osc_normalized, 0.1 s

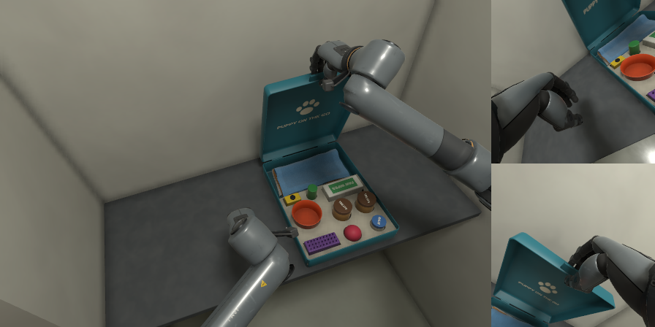R 737 -165 453, 42 -1 -91, 91 -3 42, 16, tips 17 31 124, 25 63 125, 6 63 125, -14 64 121. L 528 124 183, 0 0 -100, -100 2 0, 26, tips 17 -26 124, 25 -68 125, 6 -68 125, -13 -40 67. Base. Camera 150 202 930, 63 -16 -76, -34 -94 -9

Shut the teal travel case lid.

[-0.017, 0.002, -0.003, 0.000, 0.000, 0.000, 0.67, 0.000, 0.000, 0.000, 0.000, 0.000, 0.000, 0.000, 0.000, 0.000, 0.000, 0.000, 0.000, 0.000, 0.000, 0.000, 0.000, 0.000, 0.000, 0.47, 0.000, 0.000, 0.000, 0.000, 0.000, 0.000, 0.000, 0.000, 0.000, 0.000, 0.000, 0.000, 0.000, 0.000, 0.000]
